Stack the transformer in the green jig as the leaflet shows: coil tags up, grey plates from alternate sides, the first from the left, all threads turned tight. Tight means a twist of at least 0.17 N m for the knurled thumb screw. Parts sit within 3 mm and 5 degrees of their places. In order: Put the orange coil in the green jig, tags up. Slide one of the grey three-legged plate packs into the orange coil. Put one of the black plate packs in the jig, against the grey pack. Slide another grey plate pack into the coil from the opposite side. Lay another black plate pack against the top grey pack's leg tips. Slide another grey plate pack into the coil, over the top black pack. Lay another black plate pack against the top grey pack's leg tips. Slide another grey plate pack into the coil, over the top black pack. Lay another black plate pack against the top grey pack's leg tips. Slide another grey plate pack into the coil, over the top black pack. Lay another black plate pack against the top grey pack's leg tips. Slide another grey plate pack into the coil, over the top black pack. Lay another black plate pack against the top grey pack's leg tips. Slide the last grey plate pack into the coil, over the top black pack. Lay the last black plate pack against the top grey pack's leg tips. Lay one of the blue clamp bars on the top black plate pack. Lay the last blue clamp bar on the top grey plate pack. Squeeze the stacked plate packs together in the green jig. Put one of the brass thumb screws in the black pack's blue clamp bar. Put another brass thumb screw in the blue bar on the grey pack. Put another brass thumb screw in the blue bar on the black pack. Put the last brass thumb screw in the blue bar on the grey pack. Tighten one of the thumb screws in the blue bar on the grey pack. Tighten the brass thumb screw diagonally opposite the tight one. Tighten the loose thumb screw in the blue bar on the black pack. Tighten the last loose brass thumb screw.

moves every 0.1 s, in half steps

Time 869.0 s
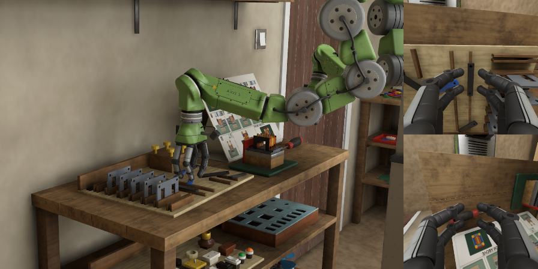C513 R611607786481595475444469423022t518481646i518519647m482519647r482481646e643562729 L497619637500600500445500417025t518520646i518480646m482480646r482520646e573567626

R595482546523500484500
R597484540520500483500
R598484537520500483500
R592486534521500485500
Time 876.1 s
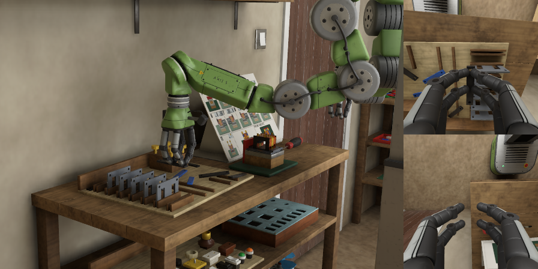C513 R635602787500600500441500419022t518481646i518519647m482519647r482481646e640567715 L487606624500600500445500417001t518506645i518490645m482490645r482509645e560561613

R501498497 B500541500
B500529499
B500513499
hold
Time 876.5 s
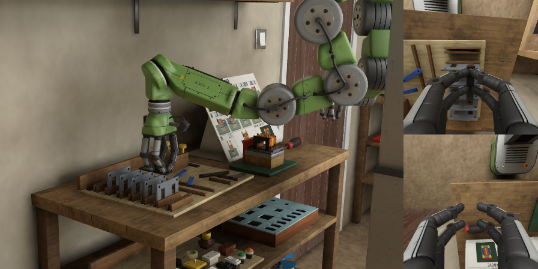C513 R626600775500600501441501419022t518481646i518519647m482519647r482481646e632567705 L477607612501600501445502417001t518506645i518490645m482490645r482509645e553560602

hold
hold
hold
hold
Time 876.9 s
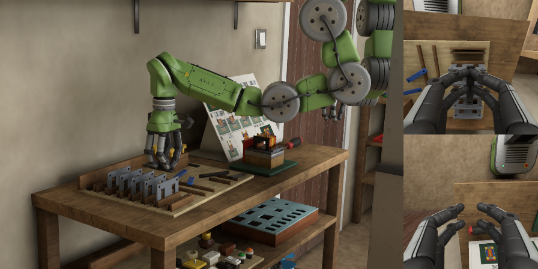C513 R628602778500600500441500419022t518481646i518519647m482519647r482481646e632567705 L480606615500600500445500417001t518506645i518490645m482490645r482509645e553561603

hold
hold
hold
hold
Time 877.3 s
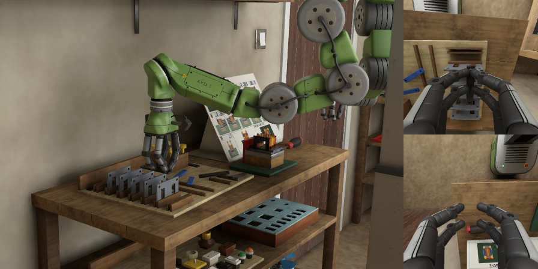C513 R627601776500600500441500419022t518481646i518519647m482519647r482481646e632567705 L479607614500600501445501417001t518506645i518490645m482490645r482509645e553561603

L510496511
L517494520
L524492537
L531488556e513496511
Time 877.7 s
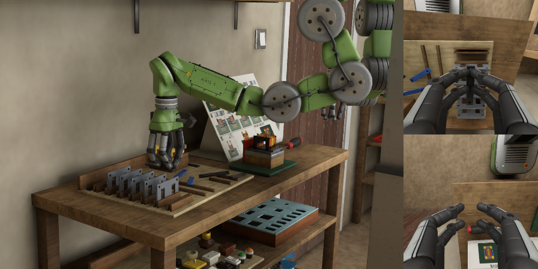C513 R628602777500600500441500419022t518481646i518519647m482519647r482481646e632567705 L481606618500600500445500417001t518506645i518490645m482490645r482509645e556560604

L534484575e510498515
L537482589499500498500e503498519
L537482594e500496522
L539484594e498492523
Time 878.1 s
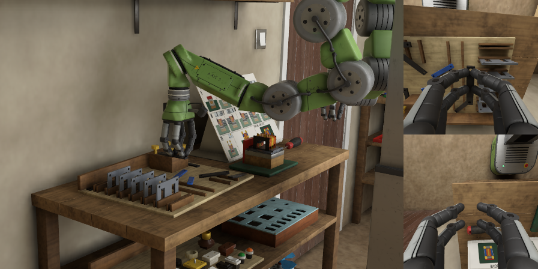C513 R628601777500600500441500419022t518481646i518519647m482519647r482481646e632567705 L490602638500600499445499417001t518506645i518490645m482490645r482509645e557560608

L542484591e501494524
L547484588502502499500e501492524
L555486586e504492525
L560486582e506494524
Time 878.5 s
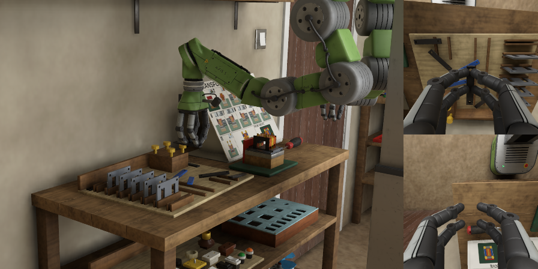C513 R628602777500600500441500419022t518481646i518519647m482519647r482481646e632567705 L500599658501600499444499417001t518506645i518490645m482490645r482509645e558558613

L563488578e506494524
L568488575501500497500e508492525
L571490569e510496524
L576490565
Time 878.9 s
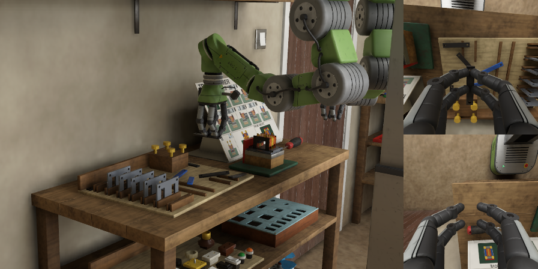C513 R628602777500600500441500419022t518481646i518519647m482519647r482481646e632567705 L515596675501600499444499417001t518506645i518490645m482490645r482509645e560557618

L582492559
L586492553e518494518
L591496546e519502515
L592500538501502497500e522502511
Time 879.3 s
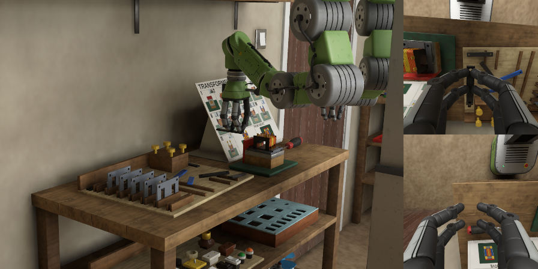C513 R628602777500600500441500419022t518481646i518519647m482519647r482481646e632567705 L534595688501600499444499417001t518506645i518490645m482490645r482509645e565556622

L593506529
L596514520
L590526517499500498500
L578538516
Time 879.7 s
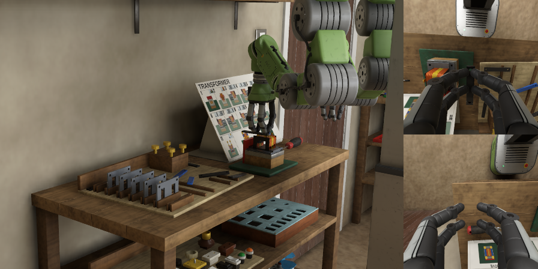C513 R628602777500600500441500419022t518481646i518519647m482519647r482481646e632567705 L555599694501600498443499418001t518506645i518490645m482490645r482509645e570556622

L561546518
L542548517
L523538515
L510526511
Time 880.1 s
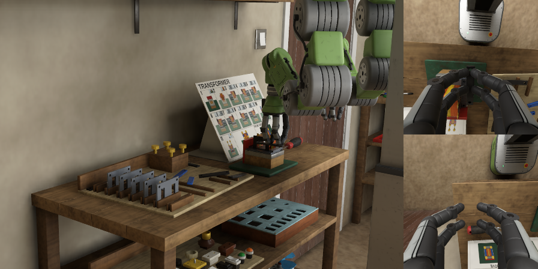C513 R628602777500600500441500419022t518481646i518519647m482519647r482481646e632567705 L565609698502600497443499418001t518506645i518490645m482490645r482509645e572561624

L503512505
hold
hold
hold
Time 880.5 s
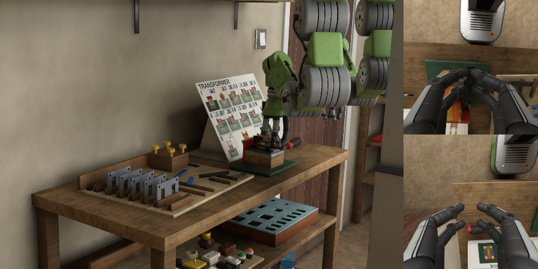C513 R628602777500600500441500419022t518481646i518519647m482519647r482481646e632567705 L565610699502600498443499418001t518506645i518490645m482490645r482509645e572562625

hold
hold
hold
L498498496
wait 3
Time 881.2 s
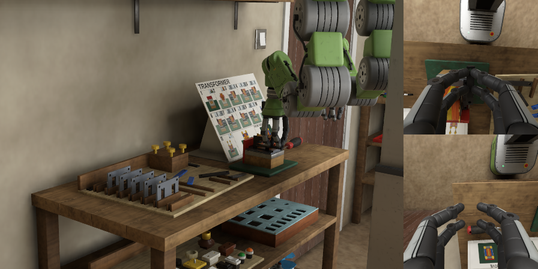C513 R628602777500600500441500419022t518481646i518519647m482519647r482481646e632567705 L565610699502600498443500418001t518506645i518490645m482490645r482509645e572562625

L501502497500502500500
L502504499
L503506501498502501500
L503508501496502502500
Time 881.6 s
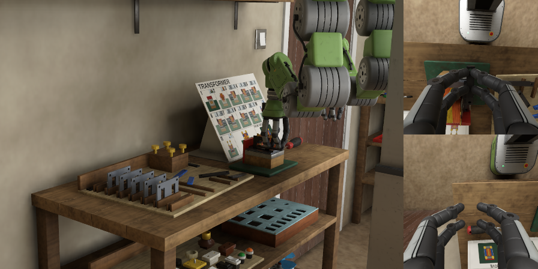C513 R628602777500600500441500419022t518481646i518519647m482519647r482481646e632567705 L565612699502600497442498419001t518506645i518490645m482490645r482509645e572562626

L503510501
L503510501498502501500
L500506500
L499504498
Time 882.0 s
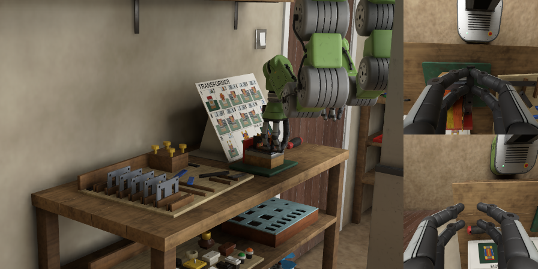C513 R628602777500600500441500419022t518481646i518519647m482519647r482481646e632567705 L565614700501600495441497419001t518506645i518490645m482490645r482509645e572563627

hold
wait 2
Lt500483491i500525486m500525486r500476486
Lt500494496i500513493m500513493r500488494
Lt500506500i500499500m500499500r500503500
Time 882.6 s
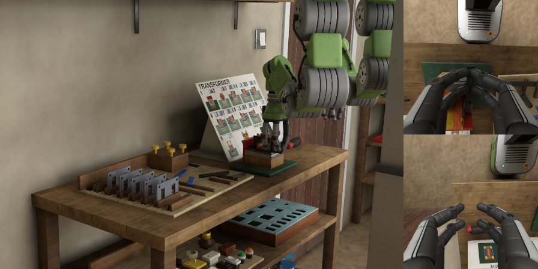C513 R628602777500600500441500419022t518481646i518519647m482519647r482481646e632567705 L565614700501600495441497419001t518507645i518490645m482490645r482510645e572563627

Lt500511501i500493501m500493501r500508501
Lt500512502i500491502m500491502r500509502
Lt500506502r500506502
Li500497501m500497501r500502501
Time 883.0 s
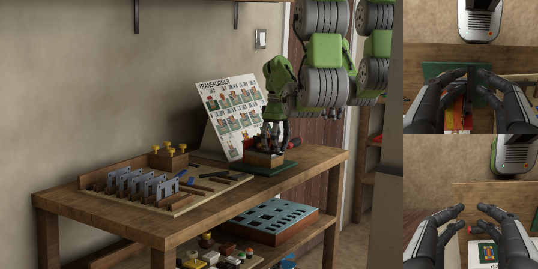C513 R628602777500600500441500419022t518481646i518519647m482519647r482481646e632567705 L565614700501600495441497419020t518518647i518482647m482482647r482518647e572563627

Lt500499500
L503498496
L504498495
L509498491
L515496486502500499500m500501500
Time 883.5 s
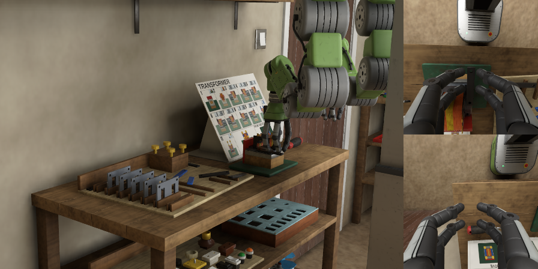C513 R628602777500600500441500419022t518481646i518519647m482519647r482481646e632567705 L566614699501600495441497419020t518517647i518482647m482482647r482518647e573563626

L524496481504500500500
L534498474505500502500
L536500470
L535502471503502501500
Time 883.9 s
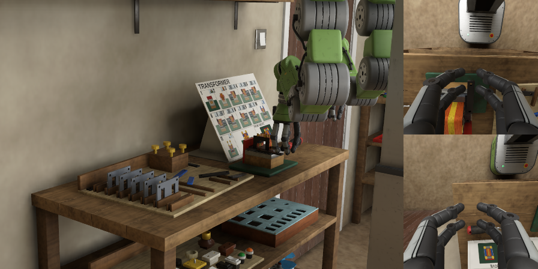C513 R628602777500600500441500419022t518481646i518519647m482519647r482481646e632567705 L574614694500600499441499419020t518517647i518482647m482483647r482518647e574564620

L528506476503502501500
L520508483
L512510489502500499500
L505510493
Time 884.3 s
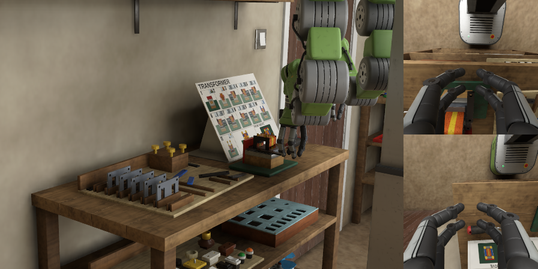C513 R628602777500600500441500419022t518481646i518519647m482519647r482481646e632567705 L577616691500600500441500420020t518517647i518482647m482483647r482518647e575565615

L501506497
hold
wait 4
Lt500495500i500506500m500506500r500494500
hold
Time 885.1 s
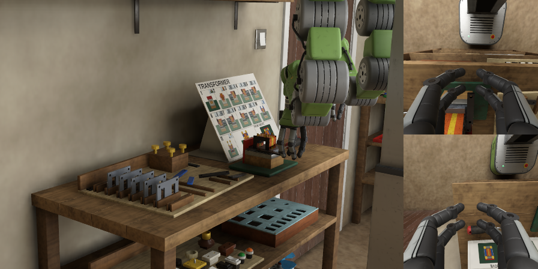C513 R628602777500600500441500419022t518481646i518519647m482519647r482481646e632567705 L577616691500600500441500420017t518516647i518483647m482484647r482516647e575566615

L501498497t500495500i500506500m500506500r500494500
Lt500495500i500506500m500506500r500494500
Lt500495500i500506500m500506500r500494500
Lt500495500i500506500m500506500r500494500
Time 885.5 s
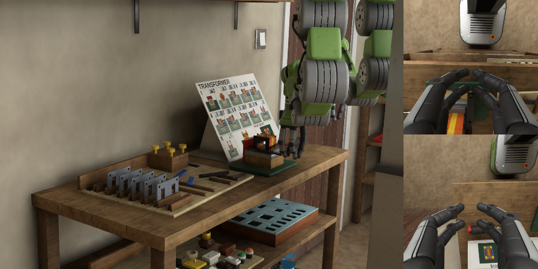C513 R628602777500600500441500419022t518481646i518519647m482519647r482481646e632567705 L577616691500600500441500420002t518509647i518491647m482492647r482509647e575566615

Lt500498500i500503499m500503499r500497499
L496500497t500493497i500511495m500511495r500489495
L495500498t500485492i500522488m500522488r500478488
L492498502t500484492i500523488m500524487r500476487
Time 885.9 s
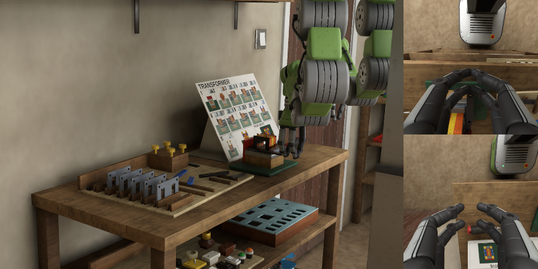C513 R628602777500600500441500419022t518481646i518519647m482519647r482481646e632567705 L577616691500600500440500420000t518506646i518495646m482495647r482506646e575566615

L490498503t500491496i500513494m500514494r500486494
L491498505t500498499i500504499m500505498r500495498
L493500504i500503499m500504498r500496498
L493500504i500504498
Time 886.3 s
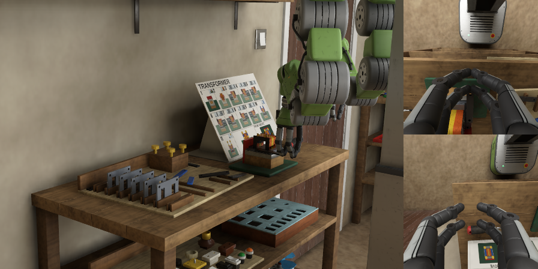C513 R628602777500600500441500419022t518481646i518519647m482519647r482481646e632567705 L575616693500600500441500420000t518507647i518494647m482494647r482506647e575566616

L491498505t500497498
L491498505501500502500i500504498
L491498505
L491498505t500498499
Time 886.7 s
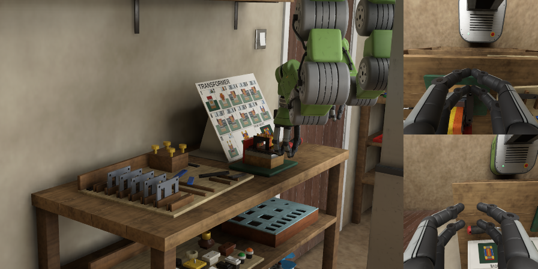C513 R628602777500600500441500419022t518481646i518519647m482519647r482481646e632567705 L573616694500600500441500420000t518507646i518494646m482494647r482506647e575566618

L491500505500500500500
L491500505i500503498m500504498r500496498
L493500504
L493498504
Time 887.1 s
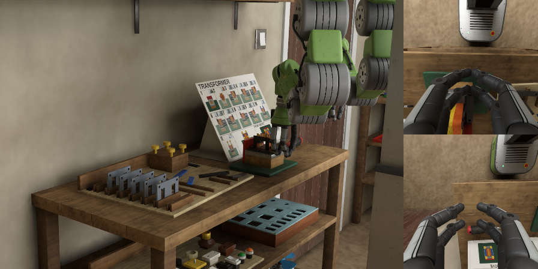C513 R628602777500600500441500419022t518481646i518519647m482519647r482481646e632567705 L571616696500600500440500420000t518507646i518494646m482494647r482507647e574565619

L491498505
L491498505m500504498r500496498
L491498505
L492498506
